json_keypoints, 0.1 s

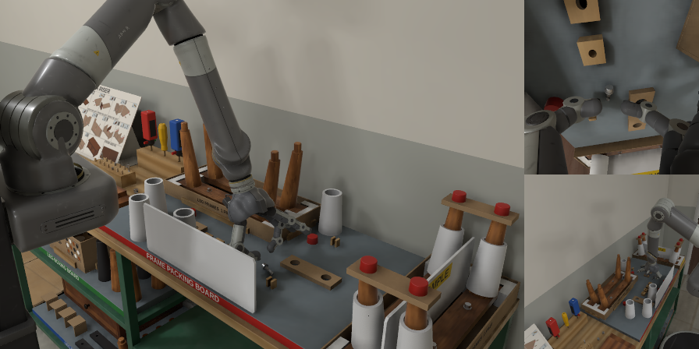R 499 -121 848, 11 -31 -94, 99 -3 13, 25, tips 0 -25 158, 30 124 157, 0 23 160, -30 124 157. Base. Camera -206 -923 1515, 60 70 -39, 75 -66 0
{"arm": {"points": [486.0, -83.6, 960.8, 476.9, -120.6, 844.7, 521.8, -121.8, 850.5], "thumb": [0.0, -25.5, 157.9], "index": [30.3, 124.5, 156.7], "middle": [0.0, 23.1, 160.1], "ring": [-30.3, 124.4, 157.2]}, "base": [0.0, 0.0, 0.000]}

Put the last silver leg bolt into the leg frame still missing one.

{"arm": {"points": [486.1, -83.6, 953.7, 476.9, -120.5, 837.7, 521.9, -121.7, 843.4], "thumb": [0.0, -25.1, 157.7], "index": [30.3, 124.6, 156.7], "middle": [0.0, 23.2, 160.0], "ring": [-30.3, 124.3, 157.2]}, "base": [0.1, 0.0, 0.000]}
